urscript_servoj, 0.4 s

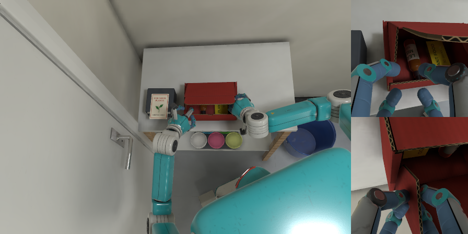R joints 39 29 -66 115 -3 -91 54, 458 -107 120, 76 -2 -65, 60 41 69, 3, tips 0 -8 121, 9 0 122, 0 8 122, -10 0 122. L joints 17 14 -21 112 31 -71 140, 480 87 149, 54 -55 -64, 3 -74 67, 33, tips 0 24 123, 24 0 123, 0 -23 123, -23 0 123. Torso joints 530. Base. Camera 92 137 1228, 34 0 -94, -40 -90 -14
servoj([0.6744, 0.4992, -1.1481, 2.0112, -0.0439, -1.5869, 0.9483]) # right
rq_move(250) # right
set_thumb([0.000, -0.008, 0.121]) # right
set_index([0.009, 0.000, 0.122]) # right
set_middle([0.000, 0.008, 0.122]) # right
set_ring([-0.010, 0.000, 0.122]) # right
servoj([0.2932, 0.2416, -0.3636, 1.9605, 0.5489, -1.2391, 2.4358]) # left
rq_move(188) # left
set_thumb([0.000, 0.024, 0.123]) # left
set_index([0.024, 0.000, 0.123]) # left
set_middle([0.000, -0.023, 0.123]) # left
set_ring([-0.023, 0.000, 0.123]) # left
set_torso([0.530])
set_base([0.000, 0.000, 0.0000])

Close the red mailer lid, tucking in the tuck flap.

servoj([0.6733, 0.5046, -1.1494, 2.0107, -0.0382, -1.5745, 0.9442]) # right
rq_move(255) # right
set_thumb([0.000, 0.000, 0.117]) # right
set_index([-0.009, 0.000, 0.110]) # right
set_middle([-0.002, -0.007, 0.113]) # right
set_ring([0.007, 0.000, 0.111]) # right
servoj([0.2342, 0.1698, -0.5172, 2.2692, 0.2390, -1.4235, 2.5968]) # left
rq_move(212) # left
set_thumb([0.000, 0.022, 0.123]) # left
set_index([0.022, 0.000, 0.123]) # left
set_middle([0.000, -0.022, 0.123]) # left
set_ring([-0.022, 0.000, 0.123]) # left
